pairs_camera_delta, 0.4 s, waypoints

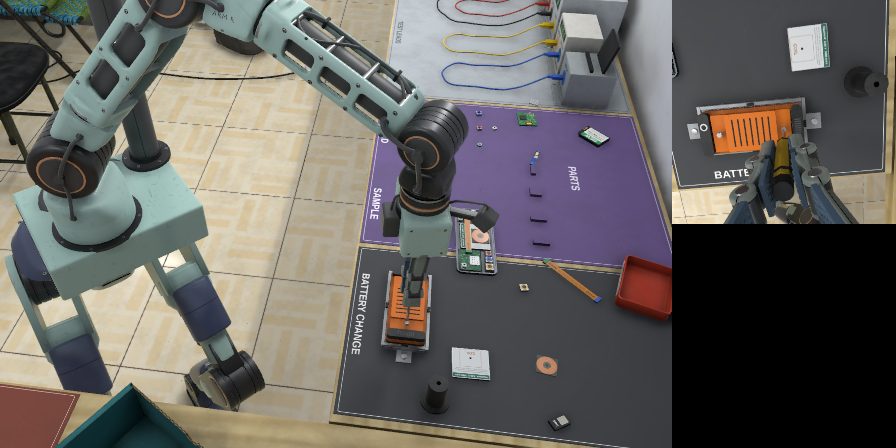R 110 96 943, -1 70 71, 4 71 -70, 13. Base. Camera 856, 0 -70 -72

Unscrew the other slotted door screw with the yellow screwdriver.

rotation rx=+0.1 ry=+14.6 rz=+14.9 grip=-13
